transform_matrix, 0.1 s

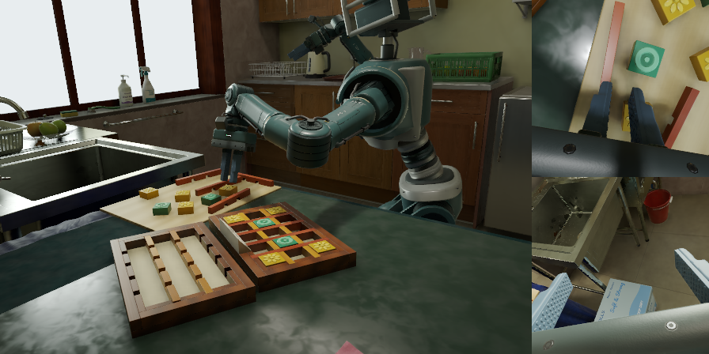R 401 -317 351, 84 16 -51, 12 -99 -11, 110. L 389 393 71, 9 29 -95, 96 -28 1, 20. Base. Camera -47 1340 391, 32 -90 -30, -95 -32 -4
right matrix: 0.523 0.121 0.844 0.401 -0.031 -0.986 0.161 -0.317 0.852 -0.110 -0.512 0.351; gripper: 0.110
left matrix: 0.265 0.960 0.094 0.389 0.915 -0.281 0.290 0.393 0.305 0.010 -0.952 0.071; gripper: 0.020
base: 0.000 0.000 0.000

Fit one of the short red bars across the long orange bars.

right matrix: 0.523 0.122 0.844 0.401 -0.031 -0.986 0.161 -0.317 0.852 -0.111 -0.512 0.351
left matrix: 0.265 0.960 0.093 0.390 0.915 -0.281 0.291 0.393 0.305 0.008 -0.952 0.071
base: -0.006 0.002 0.028
